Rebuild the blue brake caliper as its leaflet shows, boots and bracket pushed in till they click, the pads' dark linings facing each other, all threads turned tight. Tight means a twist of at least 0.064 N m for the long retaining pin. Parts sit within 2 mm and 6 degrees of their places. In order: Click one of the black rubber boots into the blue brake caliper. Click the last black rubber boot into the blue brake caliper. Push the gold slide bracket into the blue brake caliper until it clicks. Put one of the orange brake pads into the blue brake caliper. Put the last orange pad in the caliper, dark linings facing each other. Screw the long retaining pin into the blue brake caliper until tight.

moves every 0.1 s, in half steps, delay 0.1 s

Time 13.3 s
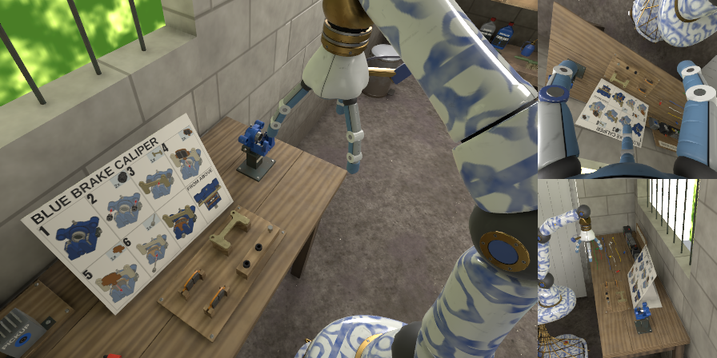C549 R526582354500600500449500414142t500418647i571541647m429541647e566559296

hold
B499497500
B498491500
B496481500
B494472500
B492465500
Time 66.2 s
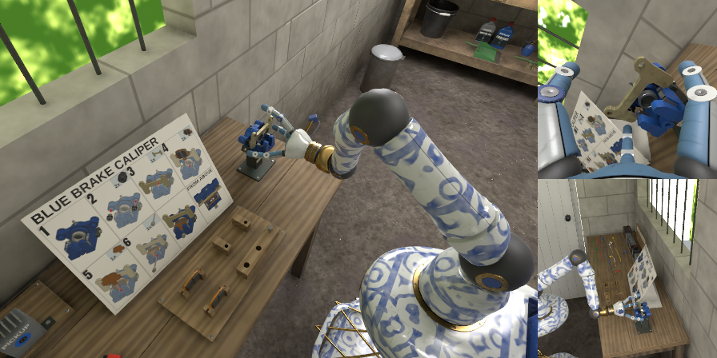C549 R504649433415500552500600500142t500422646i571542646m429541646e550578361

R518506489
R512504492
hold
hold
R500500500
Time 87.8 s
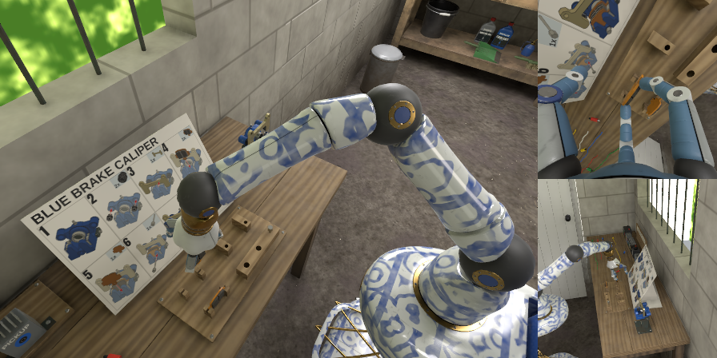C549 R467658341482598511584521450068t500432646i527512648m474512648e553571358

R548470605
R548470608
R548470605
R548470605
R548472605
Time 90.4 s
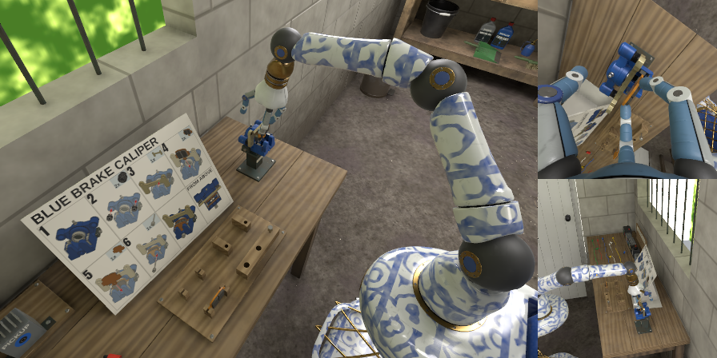C549 R502643434482598511584521450068t500432646i527512648m474512648e585578389

R499516501506500508500
R497518500508500509500
R499518499506500508500
R499518499505500507500
R497518500
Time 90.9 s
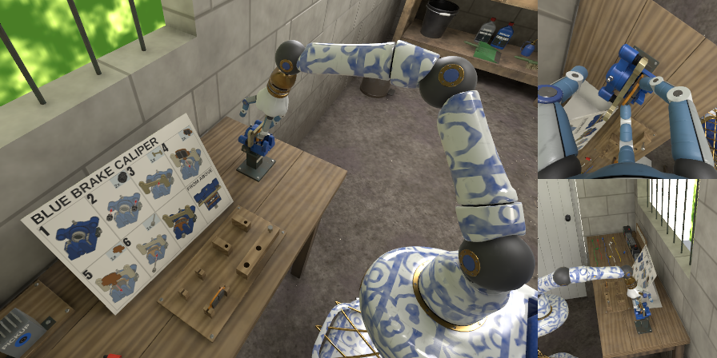C549 R501648434475596516582529452068t500432646i527512648m474512648e589576389

R499516501
R500516500
R500516500
R500514500
R500510500
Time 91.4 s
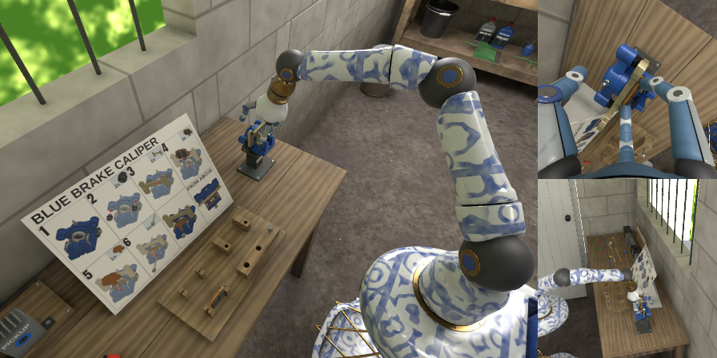C549 R501653434474595516582530452068t500432646i527512648m474512648e589577390

hold
hold
Ri508504500m491505500
Ri511506500m490506500
Ri511507500m489506500
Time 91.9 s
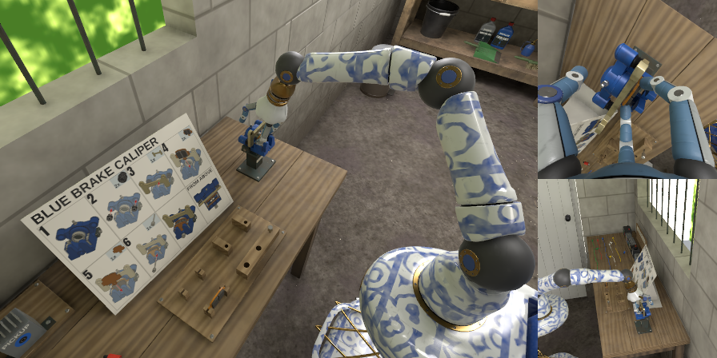C549 R501653434474595516582530452071t500432646i530513648m472512648e589578390

Ri511508500m488508500
Ri507505500m487509500
Ri498499500m490508501
Ri494496500m493507502
Ri494496500m498505502
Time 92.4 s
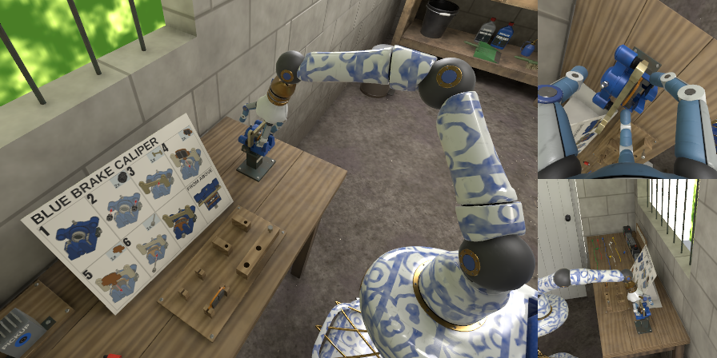C549 R501653434474595516582530452088t500432646i539520648m460520648e589578390

Ri496499499m505499500
R500500500i498501499m506497499
Ri499503498m505497498
Ri498504498m505497498
R500498500t500511500i498501499m499502499
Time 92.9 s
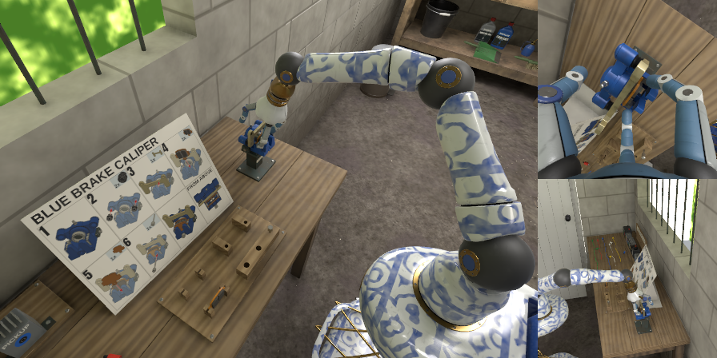C549 R501654434474595516582530452083t500432646i535519647m464520647e589578390

R501494499t500517500i499501500
R501486499t500519500i500500501
R504474498t500514500i500501500
R505460497t500502500i498499499m504497499
R508448491t500507499i489494497m513492497
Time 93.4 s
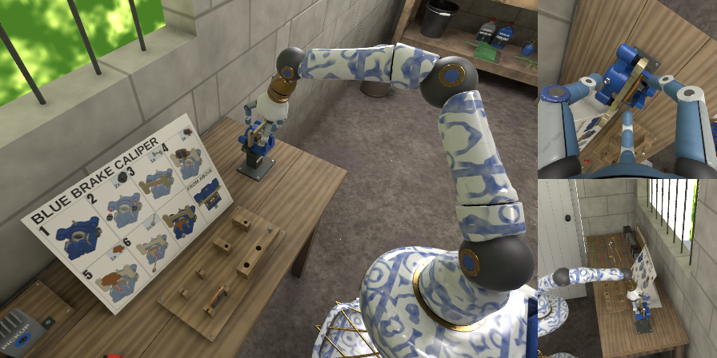C549 R501650434475595517582530452071t500454647i535521647m463522647e590577389

R509444481499500499500t500503500i504502500m499501500
R502454462497500497500
R494474441495500493500
R483498417494502489500
R476516401492502488500e473486482
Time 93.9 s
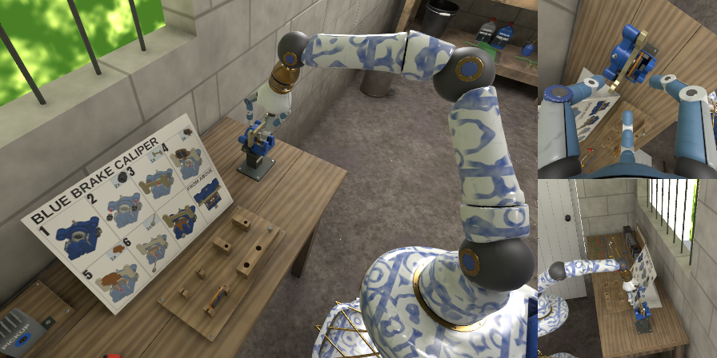C549 R502639424478596515583527451070t500456647i537522646m463522646e591570384

R473524395492500488500m499500500e469492483
R474528394492500488500e462496482
R471530391492500488500
R471528391489500488500
R471528391489500488500
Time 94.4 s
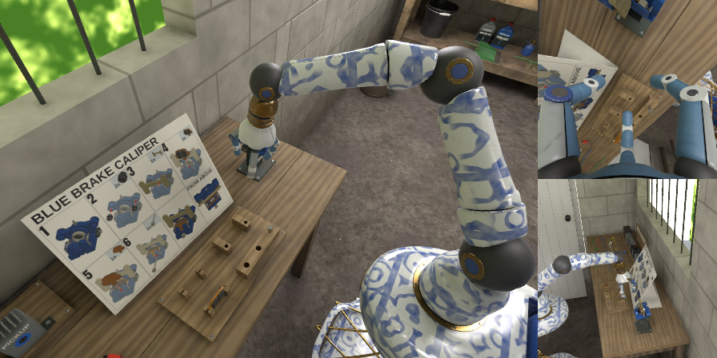C549 R495646395489599508585514449071t500456647i538522646m462522646e582567379

R471528391492500488500
R471530391492500488500
R473528392491500486500
R471528394489500488500
R471528394491500489500
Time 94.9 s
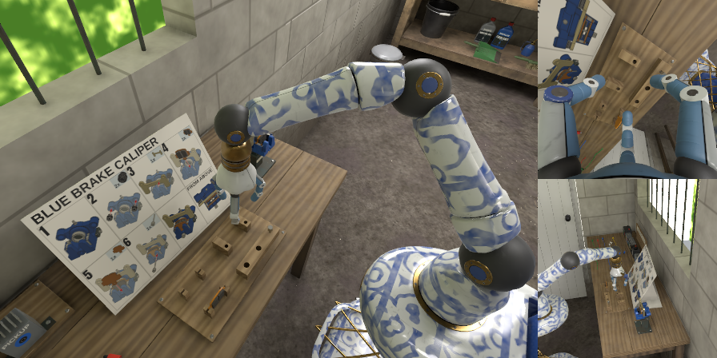C549 R488654365501600500586499448071t500456647i538522646m462522646e567570372

R471528391492500488500
R471530391492502488500e436538467
R473530392492502488500
R474530397491500489500
R475534408492500491500
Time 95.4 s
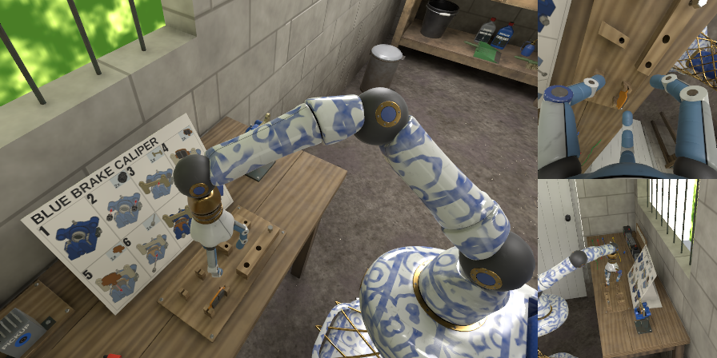C549 R481662336513599493584486448071t500456647i538522646m462522646e550578363

R480540426494500492500
R487542451
R494542476499500499500
R498532493
R500520497
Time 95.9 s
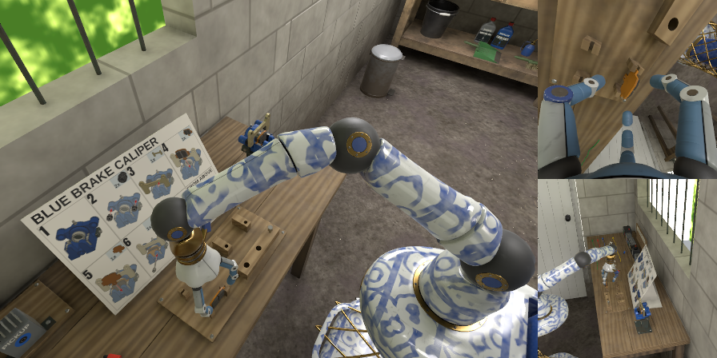C549 R477673321518598490583479449071t500456647i538522646m462522646e539588355

R500508500499500501500
hold
hold
hold
R500506500
R501512501500498500500
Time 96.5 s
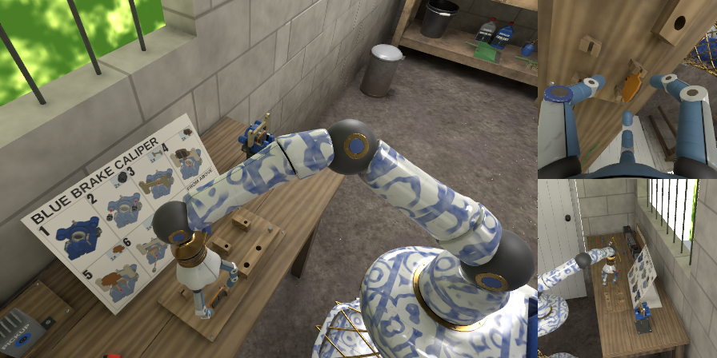C549 R477675321518598489583479449071t500456647i538522646m462522646e539589355

R501512501
R501510501
R500506500
hold
hold
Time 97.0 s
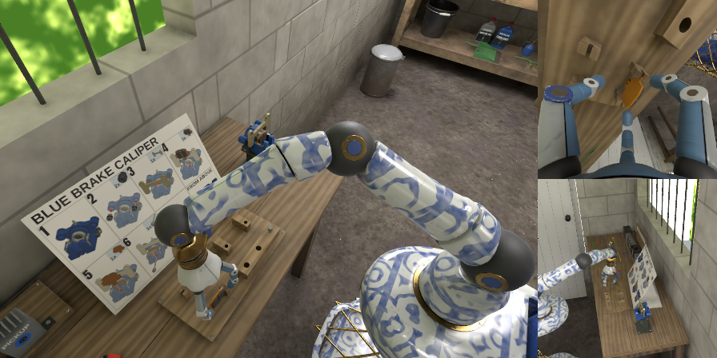C549 R477677322518598489584479450071t500456647i538522646m462522646e538591355

hold
Ri490494501m510494501
hold
Ri490494500m510494500
Ri490494499m510494499
hold
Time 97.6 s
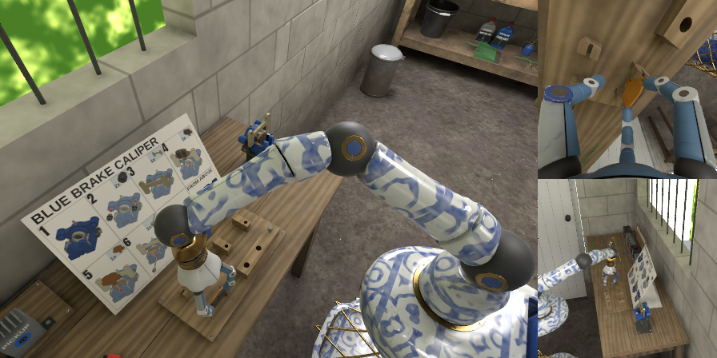C549 R477677322518598489584479450057t500456647i529517647m471517647e538591355

Ri489494499m511494499
Ri488495498m512495498
R500502500m514495497
Rm517494494
Ri488496497m518495494
Rm518496494
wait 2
R503502500
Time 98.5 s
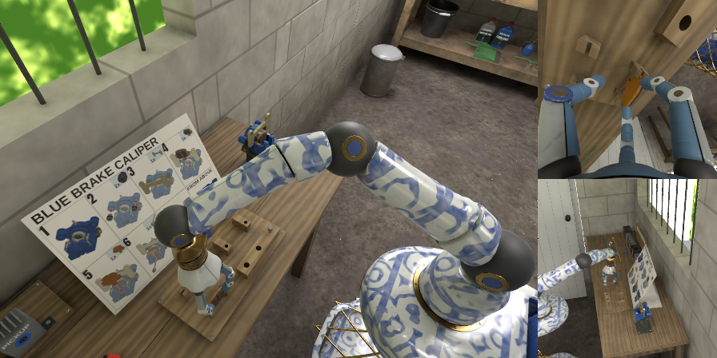C549 R477677321518598489584479450052t500456647i528513649m475513648e538591355

R507502498
hold
hold
hold
R501498501
R500494500
